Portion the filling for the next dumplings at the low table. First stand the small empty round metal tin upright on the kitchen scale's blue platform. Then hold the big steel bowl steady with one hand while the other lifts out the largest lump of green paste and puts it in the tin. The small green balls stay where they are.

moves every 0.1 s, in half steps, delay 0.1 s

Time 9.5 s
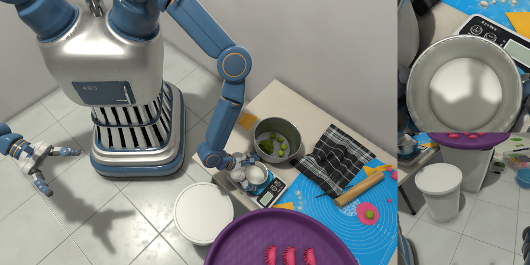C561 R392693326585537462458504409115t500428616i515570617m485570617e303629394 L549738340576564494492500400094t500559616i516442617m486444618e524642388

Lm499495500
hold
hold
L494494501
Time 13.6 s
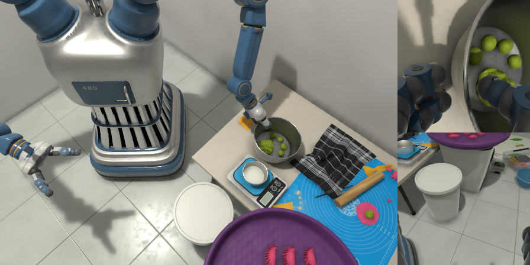C561 R392693326585537462458504409115t500428616i515570617m485570617e303629394 L565736395554582480536456418023t500523616i516476617m485478617e539626448

Lt500495500i500505500m500505500
Lt500495500i500505500m500505500
Lt500495500i500505500m500505500
Lt500495500i500505500m500506500
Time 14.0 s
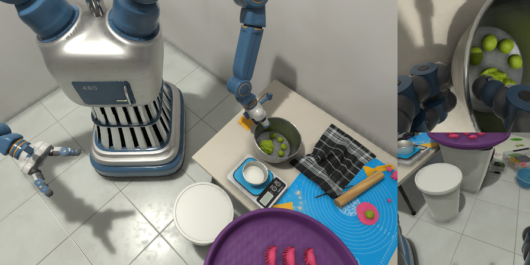C561 R392693326585537462458504409115t500428616i515570617m485570617e303629394 L564735395554582480536456418013t500518616i516481617m485483618e539626448

Lt500495500i500505500m500507503
Lt500495500i500506500m500507502
Lt500495500i500507503m500508499
Lt500497500i500507502m500507498
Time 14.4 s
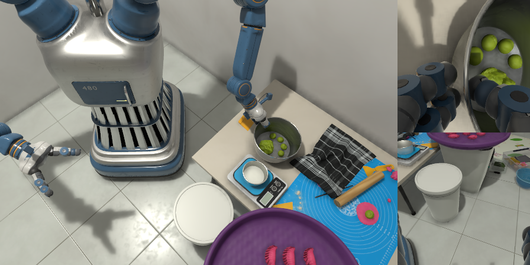C561 R392693326585537462458504409115t500428616i515570617m485570617e303629394 L564735395554582480536456418004t500513616i516486620m485488621e539626448

Lt500500499i500508500m500503499
L500498500t500495497i499508497m500506498
L500488500t500486490i499512492m500514492
L499476502t500478483i500517487m500522486
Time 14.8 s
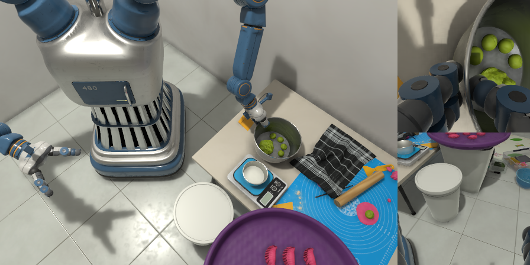C561 R392693326585537462458504409115t500428616i515570617m485570617e303629394 L564735395554582480536456418000t500512616i515492619m485489621e540625448

L488474511t500477481i500519486m500524484
L477476520i499518487
L464486531
L456494540
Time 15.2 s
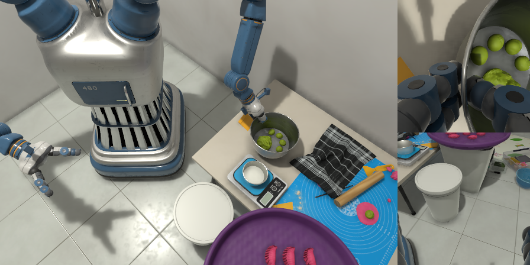C561 R392693326585537462458504409115t500428616i515570617m485570617e303629394 L559730399554582481537457418000t500510615i516493619m485489621e539622453

L448498542
L444498539t500480483m499525483e488502528
L439498533e494502513
L435498521e499506497
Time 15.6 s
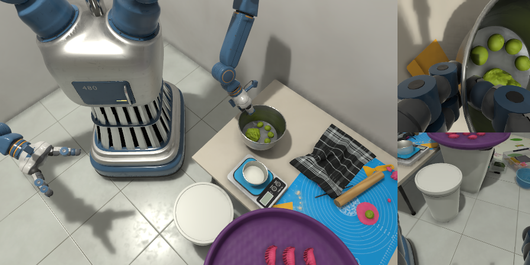C561 R392693326585537462458504409115t500428616i515570617m485570617e304629394 L547730407554582481536457418000t500510615i516493619m485489621e537622458

L432498504e497518493
L432498490e492530494
L434500479e490538490
L441500472e490540486
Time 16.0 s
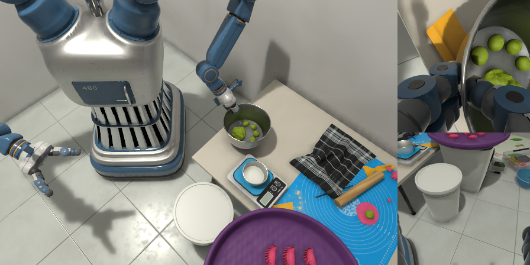C561 R392693326585537462458504409115t500428616i515570617m485570617e303629394 L532730406554582481537457418000t500510615i516493619m485489621e536628456

L449498472e491536484
L455498474e491532484
L463502480e490530486
L472508484496500499500
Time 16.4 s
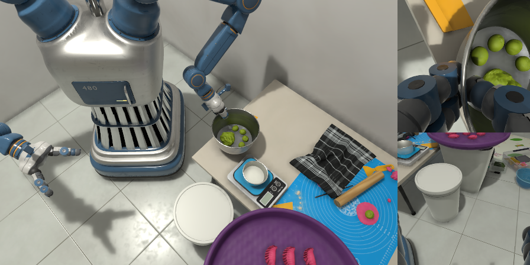C561 R392693326585537462458504409115t500428616i515570617m485570617e304629394 L522730400554582481536457418000t500510615i516493619m485489621e534635452

L482514490
L492518494
L497520498
L498516499
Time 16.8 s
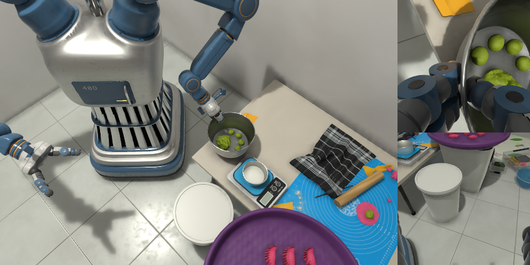C561 R392693326585537462458504409115t500428616i515570617m485570617e304629394 L519734399554582480536456418000t500510615i516493619m485489621e532640451

L502508501
hold
hold
Li499517487m500525482
L500500500500500500500t500484488i499514491m500520488
